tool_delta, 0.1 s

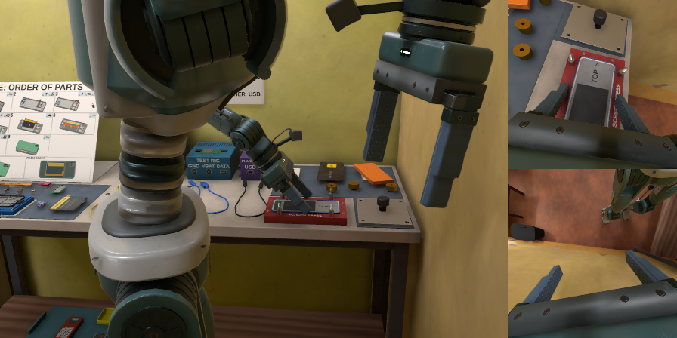R 136 162 456, -17 98 -2, -21 -2 98, 110. L 108 466 1107, 64 76 -8, -13 0 -99, 82. Base. Camera 500, -1 33 94, 100 3 0

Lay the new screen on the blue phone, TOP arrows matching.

R500500500 L505496496500500500507 B500500500
